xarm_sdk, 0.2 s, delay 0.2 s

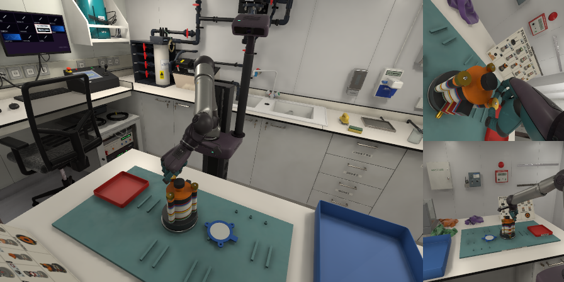R 592 104 165, -4 -34 -94, 100 -10 -1, 10, tips 18 30 107, 18 65 109, 7 45 63, -11 43 56, -22 42 51. Base. Camera 1087 473 661, -81 -35 -47, -43 90 6
arm.set_servo_cartesian([591.9, 104.2, 164.7, -179.6, 19.9, 84.6])
arm.set_gripper_position(86)
arm.move_thumb(17.8, 29.9, 106.7)
arm.move_index(18.1, 64.7, 108.5)
arm.move_middle(6.7, 44.6, 62.5)
arm.move_ring(-10.5, 43.3, 55.6)
arm.move_little(-21.8, 41.6, 50.9)
base.move(0.0, 0.0, 0.0)

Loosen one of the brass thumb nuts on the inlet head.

arm.set_servo_cartesian([595.1, 103.5, 164.1, -179.6, 19.6, 104.9])
arm.set_gripper_position(0)
arm.move_thumb(18.8, 54.2, 91.7)
arm.move_index(23.3, 36.9, 88.9)
arm.move_middle(6.7, 44.6, 62.4)
arm.move_ring(-10.8, 43.7, 55.3)
arm.move_little(-21.4, 41.6, 50.9)
base.move(-0.1, 0.0, 0.0)
